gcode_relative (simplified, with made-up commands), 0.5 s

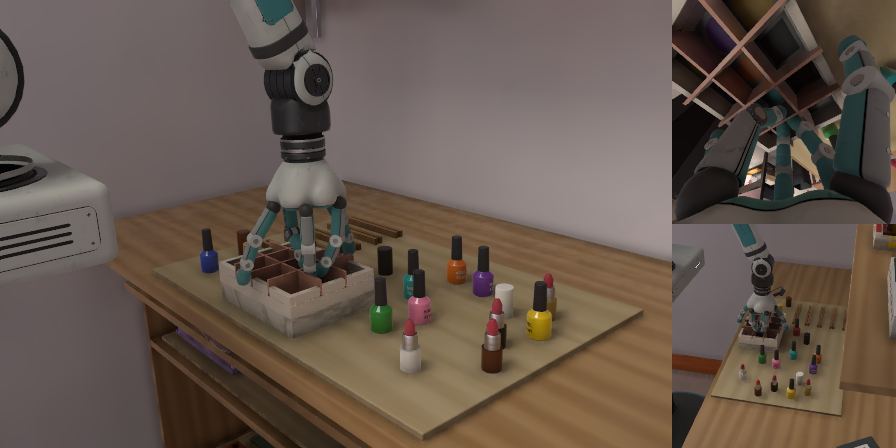R 453 -3 937, -2 -4 -100, 1 -100 4, 4, tips 0 -8 147, 89 -29 145, 7 8 149, -7 8 148, -89 -29 145. Base. Camera -30 -738 1270, 56 78 -30, 80 -59 -5

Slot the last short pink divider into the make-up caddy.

G91 G1 X-0.2 Y-0.4 Z7.2 A0.0 B0.0 C0.0 S14.3
M100 (thumb) 0.0 -5.8 0.8
M100 (index) 11.8 -3.9 -5.8
M100 (middle) 3.3 4.5 -0.5
M100 (ring) -2.9 3.4 -0.6
M100 (little) -12.4 -4.0 -7.2
